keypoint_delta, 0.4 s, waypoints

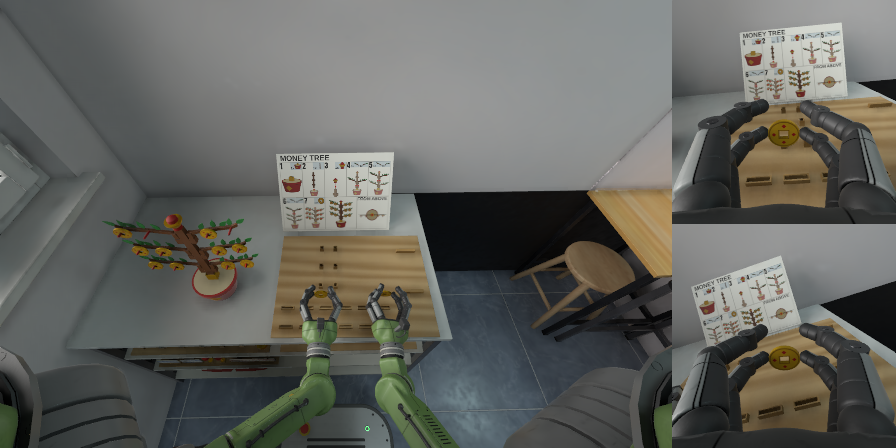R 150 761 341, 5 5 100, 96 26 -6, 34, tips 18 -25 147, 18 25 147, -18 27 147, -18 -27 147. L -43 766 340, 0 7 100, 99 11 -1, 34, tips 18 25 147, 18 -25 147, -18 -26 147, -18 27 147. Base. Head 0 52. Camera 891, 0 79 61, 100 0 0

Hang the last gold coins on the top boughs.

R478458508523497503528507490t500501500i500500500m500496499r500504499 L487461507506499499499488501t500500500i500500501m500503499r500496499 B500500500
